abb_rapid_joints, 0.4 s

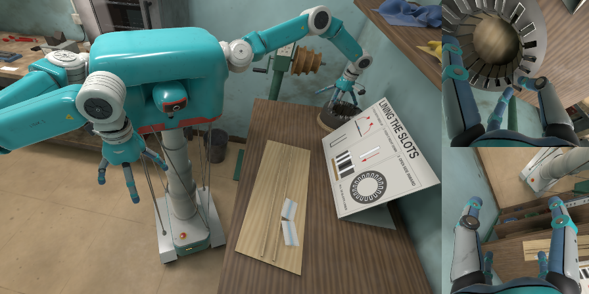R joints 84 43 -53 107 97 -107 -8, 401 -124 1185, 0 0 -100, 0 100 0, 126, tips 0 -73 123, 72 0 123, 0 72 123, -72 0 123. L joints 45 115 -114 61 -30 62 -105, 68 808 1026, -9 -7 -99, 81 -59 -3, 14, tips 0 14 123, 96 0 108, 0 -14 124, -97 0 108. Torso joints 558. Base. Camera 767 -35 1605, -66 24 -71, 31 95 3
T_ROB_R: MoveAbsJ [83.6,42.9,-53.5,106.7,97.1,-107.1,-8.4], vmax, fine, tool0;
T_ROB_R: g_MoveTo 126.1;
T_ROB_R: Set_thumb [0.0,-72.6,123.2];
T_ROB_R: Set_index [72.4,0.0,123.3];
T_ROB_R: Set_middle [0.0,72.4,123.3];
T_ROB_R: Set_ring [-72.4,0.0,123.3];
T_ROB_L: MoveAbsJ [45.2,114.9,-113.6,61.0,-30.0,61.7,-105.2], vmax, fine, tool0;
T_ROB_L: g_MoveTo 14.4;
T_ROB_L: Set_thumb [0.0,14.3,123.4];
T_ROB_L: Set_index [96.2,0.0,108.4];
T_ROB_L: Set_middle [0.0,-13.6,123.6];
T_ROB_L: Set_ring [-96.7,0.0,108.0];
Set_torso [558.3];
Set_base [0.0,0.0,0.0];

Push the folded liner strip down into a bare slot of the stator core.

T_ROB_R: Set_thumb [0.0,-72.5,123.2];
T_ROB_R: Set_index [72.3,0.0,123.3];
T_ROB_R: Set_middle [0.0,72.3,123.3];
T_ROB_R: Set_ring [-72.3,0.0,123.3];
T_ROB_L: MoveAbsJ [44.0,118.7,-107.3,68.3,-45.4,60.4,-97.8], vmax, fine, tool0;
T_ROB_L: g_MoveTo 14.5;
T_ROB_L: Set_index [96.1,0.0,108.5];
T_ROB_L: Set_middle [0.0,-13.7,123.6];
T_ROB_L: Set_ring [-96.5,0.0,108.2];
Set_base [0.0,0.1,0.0];
